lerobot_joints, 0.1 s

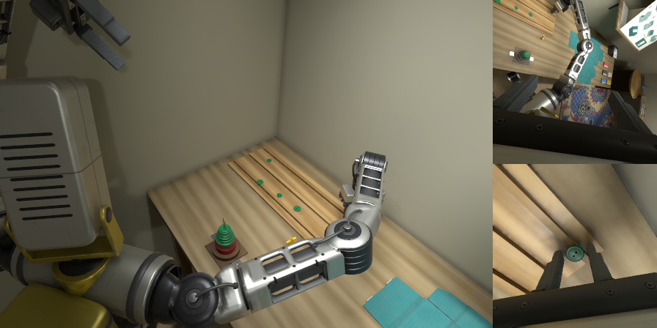R joints 109 58 -117 55 -75 87 -28, 501 -514 29, 0 0 -100, 38 -93 0, 37. L joints 157 6 -77 38 -25 103 -134, 226 -43 581, 1 -71 -70, -54 -60 59, 110. Torso joints 229. Base. Camera -180 -378 754, 73 22 -64, 29 -96 0
{"right_j1.pos": 108.9, "right_j2.pos": 57.9, "right_j3.pos": -117.4, "right_j4.pos": 54.7, "right_j5.pos": -75.2, "right_j6.pos": 86.7, "right_j7.pos": -28.3, "right_grip.pos": 34, "left_j1.pos": 157.4, "left_j2.pos": 6.4, "left_j3.pos": -76.8, "left_j4.pos": 38.4, "left_j5.pos": -25.5, "left_j6.pos": 102.7, "left_j7.pos": -134.2, "left_grip.pos": 100, "t1.pos": 228.6, "forward.pos": 0.0, "left.pos": 0.0, "turn_left.pos": 0.0}

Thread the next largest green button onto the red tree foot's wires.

{"right_j1.pos": 108.9, "right_j2.pos": 57.9, "right_j3.pos": -117.4, "right_j4.pos": 54.7, "right_j5.pos": -75.2, "right_j6.pos": 86.7, "right_j7.pos": -28.3, "right_grip.pos": 21, "left_j1.pos": 157.3, "left_j2.pos": 6.4, "left_j3.pos": -76.8, "left_j4.pos": 38.4, "left_j5.pos": -25.5, "left_j6.pos": 102.7, "left_j7.pos": -134.2, "left_grip.pos": 100, "t1.pos": 228.6, "forward.pos": 0.0, "left.pos": 0.1, "turn_left.pos": 0.0}
